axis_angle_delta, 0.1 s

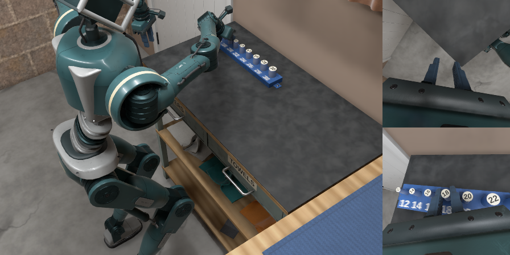R 650 172 853, 68 21 -71, 30 -96 -1, 17. L 350 335 865, 10 0 -100, -86 -51 -8, 30. Base. Camera -280 -1085 1884, 35 62 -71, 84 -54 -6

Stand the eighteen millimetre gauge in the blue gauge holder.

right position: 0.0 0.0 -0.3; rotation: -0.74 0.66 -0.10 0.2; gripper: 0.0
left position: 0.0 0.0 0.0
base: 0.0 0.0 0.0
